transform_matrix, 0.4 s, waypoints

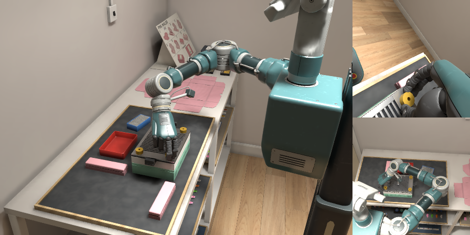R 405 25 114, 0 -1 -100, -58 81 0, 18, tips 14 29 124, 24 61 125, 6 62 125, -10 43 56, -22 42 51. Base. Camera 20 855 743, 35 -81 -48, -91 -41 2
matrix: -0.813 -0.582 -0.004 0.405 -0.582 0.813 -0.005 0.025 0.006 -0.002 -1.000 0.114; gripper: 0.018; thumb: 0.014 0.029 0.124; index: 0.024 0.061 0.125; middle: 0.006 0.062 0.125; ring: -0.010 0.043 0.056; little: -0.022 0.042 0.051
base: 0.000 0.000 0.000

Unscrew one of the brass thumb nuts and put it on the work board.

matrix: -0.156 -0.988 -0.003 0.405 -0.988 0.156 -0.010 0.024 0.010 0.002 -1.000 0.113; gripper: 0.003; thumb: 0.016 0.045 0.119; index: 0.023 0.054 0.123; middle: 0.006 0.056 0.122; ring: -0.010 0.042 0.056; little: -0.021 0.042 0.051
